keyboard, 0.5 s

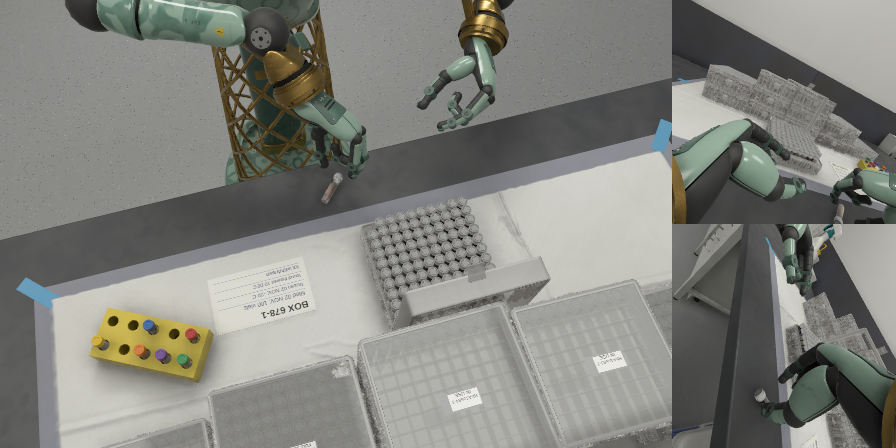R -12 671 416, -6 96 -28, 89 -8 -45, 18, tips 13 18 104, 13 60 105, 5 37 62. L 116 617 463, -80 31 -52, -55 0 84, 17, tips 12 -19 105, 13 -59 106, 5 -36 63. Camera 705, -2 90 44, 100 2 0

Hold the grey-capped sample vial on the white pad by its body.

R> a1 f18 q2 x1 L> x1
